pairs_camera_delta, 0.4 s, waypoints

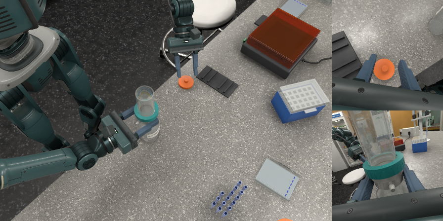R -53 11 823, 79 -51 34, 62 70 -37, 56. L 72 -128 973, 10 94 33, -99 13 -8, 46. Base. Camera 1743, 2 -50 -87

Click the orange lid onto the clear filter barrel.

R: position x=-1 y=+4 z=+5 rotation rx=-0.5 ry=-0.2 rz=+0.2 grip=-9 | L: position x=+0 y=+3 z=+9 grip=-18 | base forward=+0 left=+0 turn_left=+0.0
